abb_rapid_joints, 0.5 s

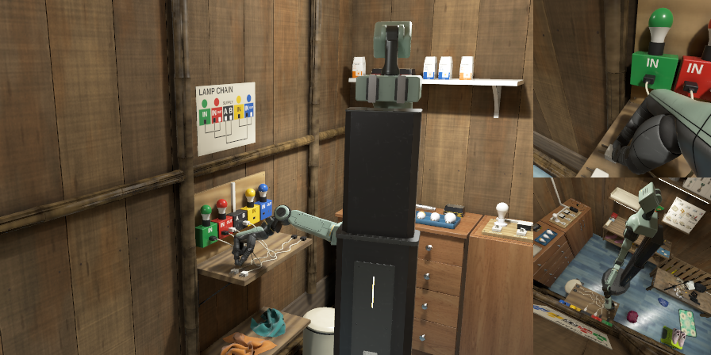R joints -77 6 93 36 -61 -3, 50 562 45, -55 12 -83, 12 99 7, 0, tips 18 47 148, 23 59 149, 8 53 81, -13 50 73. Torso joints 736. Base. Camera -1783 -185 843, 92 32 -22, 32 -95 0
MoveAbsJ [-76.8,5.8,93.3,36.0,-60.7,-2.8], vmax, fine, tool0;
g_MoveTo 0.0;
Set_thumb [18.3,47.1,148.4];
Set_index [22.9,59.0,149.4];
Set_middle [7.8,52.7,81.2];
Set_ring [-13.4,49.6,72.6];
Set_torso [735.8];
Set_base [0.0,0.0,0.0];

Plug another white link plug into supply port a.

MoveAbsJ [-74.4,6.4,91.1,37.3,-61.0,1.8], vmax, fine, tool0;
g_MoveTo 0.6;
Set_thumb [22.4,73.3,138.7];
Set_index [27.9,35.3,138.3];
Set_middle [7.8,54.0,75.5];
Set_ring [-13.4,51.4,67.4];
